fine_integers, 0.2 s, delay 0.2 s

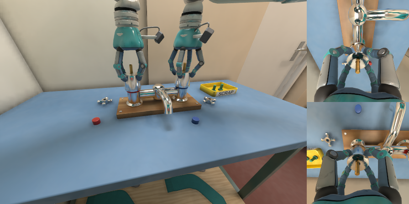R 501 -195 124, 0 -1 -100, 70 71 -1, 46, tips 0 -29 123, 29 0 123, 0 30 122, -30 0 123. L 503 -16 124, 0 1 -100, -71 -70 -1, 46, tips 0 29 123, 29 0 123, 0 -31 123, -30 0 123. Base. Camera 166 -18 214, 85 -17 -50, -20 -98 0
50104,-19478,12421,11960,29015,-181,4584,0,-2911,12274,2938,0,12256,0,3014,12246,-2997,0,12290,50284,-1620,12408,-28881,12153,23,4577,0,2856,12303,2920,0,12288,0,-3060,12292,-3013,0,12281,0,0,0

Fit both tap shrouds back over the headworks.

50104,-19504,12468,11969,29015,-174,4909,0,-3144,12279,3178,0,12282,0,3253,12271,-3224,0,12304,50260,-1606,12328,-28873,12170,49,4900,0,3086,12313,3167,0,12297,0,-3304,12305,-3231,0,12287,-6,-1,0
